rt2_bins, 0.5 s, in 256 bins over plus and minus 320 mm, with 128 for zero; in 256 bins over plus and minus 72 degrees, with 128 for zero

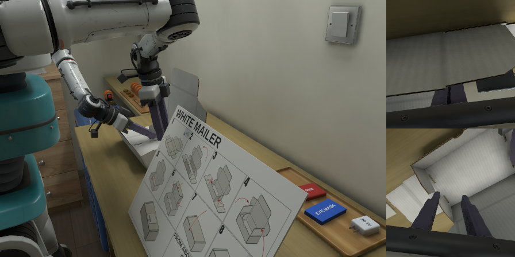R 443 39 111, 14 -2 -99, 67 74 8, 46. L 478 223 29, 81 -4 -58, 5 100 0, 2. Base. Camera 63 -790 494, 47 80 -38, 86 -52 -3

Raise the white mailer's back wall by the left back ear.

0 123 117 129 132 138 67 164 128 128 128 128 128 128 255 128 128 128
